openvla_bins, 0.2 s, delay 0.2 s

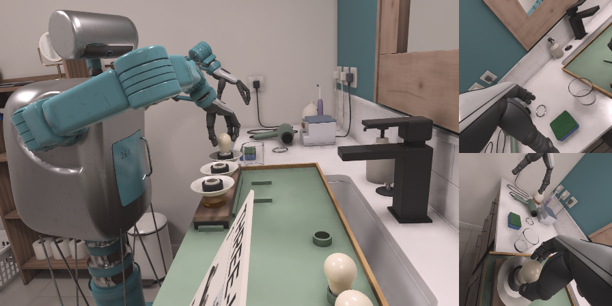R -19 -42 925, 10 96 28, 74 -26 62, 52, tips 15 14 124, 24 80 126, 7 81 126. L 10 -194 1170, 9 96 28, -99 6 14, 96, tips 15 12 123, 21 -106 124, 4 -106 125. Base. Camera 368, -9 -96 -28

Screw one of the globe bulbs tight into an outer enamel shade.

128 128 128 121 62 108 137 128 128 128 128 128 128 128 128 128 128 128 128 128 128 128 255 128 128 128 128 128 128 128 128 128 128 128 128
